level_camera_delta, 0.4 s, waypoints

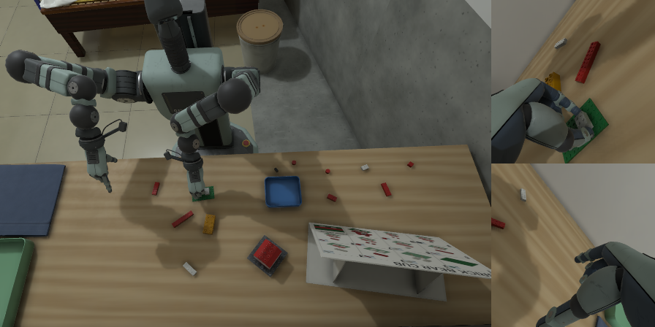R -446 843 362, 0 100 0, 1 0 -100, 61, tips 13 -11 103, 13 89 104, 5 37 62, -9 33 55. L -216 1019 365, 0 100 -5, -15 5 99, 11, tips 12 -22 104, 13 -54 105, 5 -37 55, -8 -35 50. Base. Camera 1037, -4 91 42, 100 4 0

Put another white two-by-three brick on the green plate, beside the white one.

R500500500500500500501t500500500i501500500m500500500r500500500 L500500500499502500501t500501500i500499500m500500500r500501501 B500500500
